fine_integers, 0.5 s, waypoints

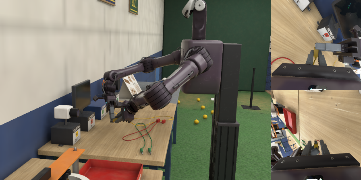R 508 -3 96, -21 67 -71, 21 -68 -71, 30. L 482 -3 93, 64 -45 -62, 21 -68 71, 15. Base. Camera 253 1592 558, 8 -98 -18, -100 -8 2
50843,-338,9596,-23368,-3513,1483,2980,48190,-290,9300,22763,5972,7343,1482,0,0,0

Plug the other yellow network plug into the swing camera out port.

48671,-5017,13358,-23963,-5991,1173,2980,49175,1919,8862,24210,4385,6980,0,2,0,-1
